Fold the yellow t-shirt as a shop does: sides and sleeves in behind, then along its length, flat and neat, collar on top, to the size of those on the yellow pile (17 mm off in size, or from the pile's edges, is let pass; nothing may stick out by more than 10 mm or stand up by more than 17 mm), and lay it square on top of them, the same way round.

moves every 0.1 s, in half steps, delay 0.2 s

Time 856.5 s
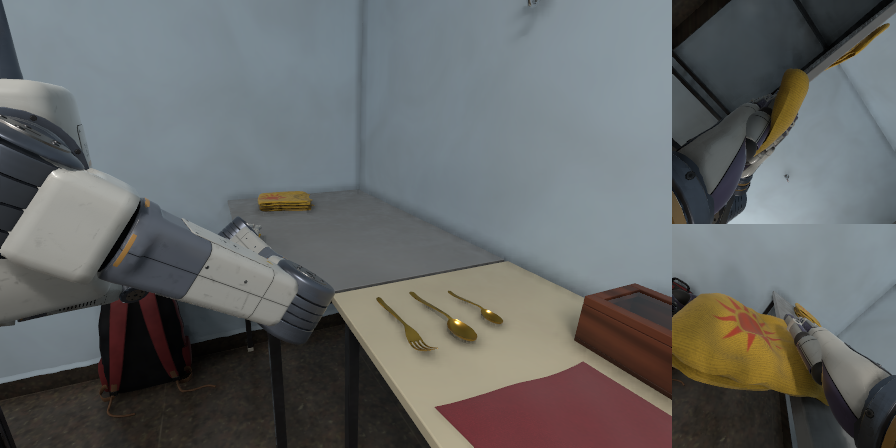C518 R434600471492589545484454587029t555604574i527644596m504653602r482645597l460623585e486569358 L411584472549420534433440455029t555396575i527356597m504347602r482355597l460377585e323587380

R491478496 L492492497505500494500
R489478494497500500500t498501500 L494492495506500492500
R488480493t501500500 L494492495506500492500
R485480494496500499500t499500500 L492492497505500494500
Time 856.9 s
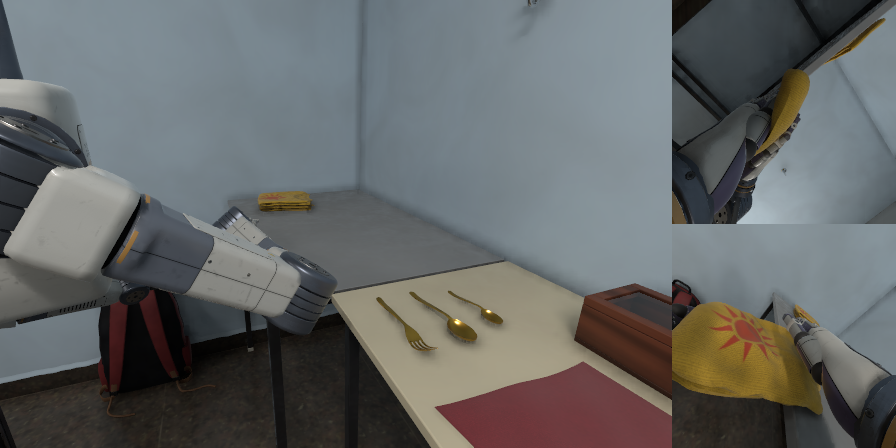C518 R432595470492590543484456588030t556604574i527644597m504653602r482645597l460623585e487567359 L409582471545416531431445453029t555396575i527356597m504347602r482355597l460377585e325587379

R480482493t501499500 L492494497505500494500e498500503
R479480492t499500500 L494496498505500494500e495500506
R477482490498500499500 L497496498
R476482489496500499500 L498496499501500498500
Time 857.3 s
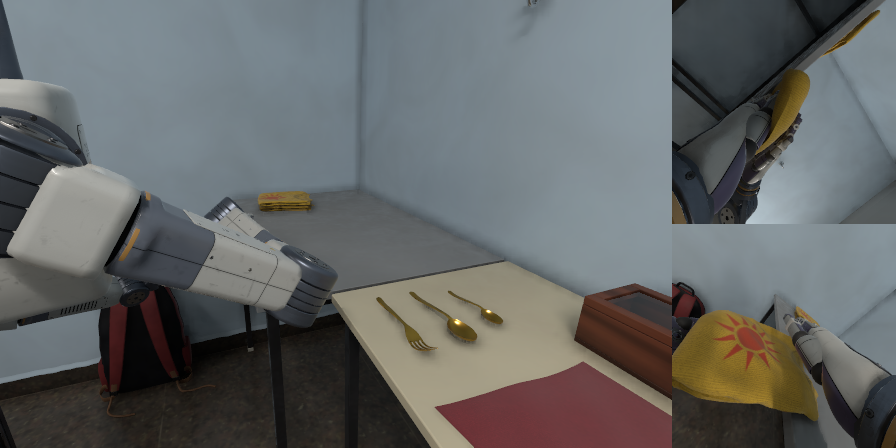C518 R429592469492591541483458589030t555604574i527644597m504653602r482645597l460623585e487566361 L408581470542413528428450451029t555396575i527356597m504347601r482355597l460377585e325587379

R471484488496500499500
R470484487496500499500t501500500e495492514 L500500500
R470486487e494492515
R474488488498500499500
